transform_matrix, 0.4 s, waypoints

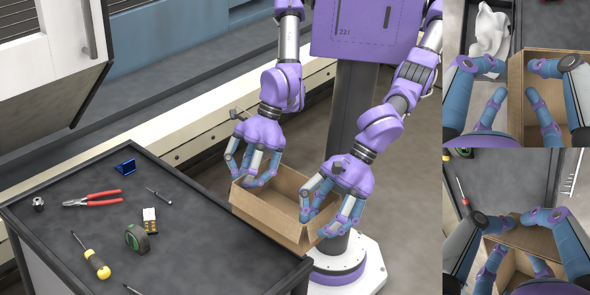R 758 -266 1055, 41 -24 -88, -13 94 -32, 16, tips 0 -16 177, 24 -2 176, -5 19 176, -21 4 174. L 884 -60 1059, 48 -40 -78, 16 -83 53, 55, tips 0 38 179, 37 0 179, 0 -37 179, -37 0 179. Camera 1859 -53 1950, -79 -20 -58, -24 97 -1
right matrix: -0.905 -0.130 0.406 0.758 -0.244 0.938 -0.245 -0.266 -0.349 -0.321 -0.881 1.055; gripper: 0.016; thumb: 0.000 -0.016 0.177; index: 0.024 -0.002 0.176; middle: -0.005 0.019 0.176; ring: -0.021 0.004 0.174
left matrix: 0.863 0.160 0.479 0.884 0.378 -0.833 -0.403 -0.060 0.334 0.529 -0.780 1.059; gripper: 0.055; thumb: 0.000 0.038 0.179; index: 0.037 0.000 0.179; middle: 0.000 -0.037 0.179; ring: -0.037 0.000 0.179

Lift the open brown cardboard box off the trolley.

right matrix: -0.904 -0.129 0.407 0.758 -0.243 0.939 -0.242 -0.266 -0.351 -0.318 -0.881 1.055; gripper: 0.001; thumb: -0.003 0.012 0.156; index: -0.011 0.010 0.150; middle: 0.018 -0.010 0.154; ring: -0.001 -0.020 0.160
left matrix: 0.863 0.160 0.479 0.884 0.378 -0.833 -0.403 -0.060 0.335 0.529 -0.780 1.059; gripper: 0.047; thumb: 0.000 0.032 0.180; index: 0.029 0.000 0.179; middle: 0.000 -0.035 0.179; ring: -0.029 0.000 0.179
